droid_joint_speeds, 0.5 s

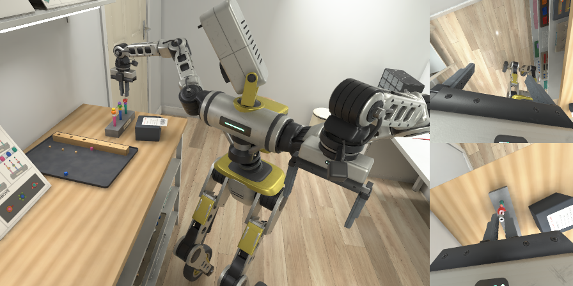R joints 57 136 -89 70 -60 77 -91, -32 -715 149, 0 0 -100, -38 92 0, 14. L joints -15 133 35 86 132 -104 21, 384 348 374, 0 0 -100, 0 -100 0, 110. Torso joints 348. Base. Camera 859 404 742, -72 -46 -52, -58 81 10

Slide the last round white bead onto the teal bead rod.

[0.02, -0.01, -0.04, 0.01, -0.01, -0.03, 0.00, 0.91, 0.00, 0.00, 0.00, 0.00, 0.00, 0.00, 0.00, 0.00, 0.000, 0.000, 0.000, 0.000]
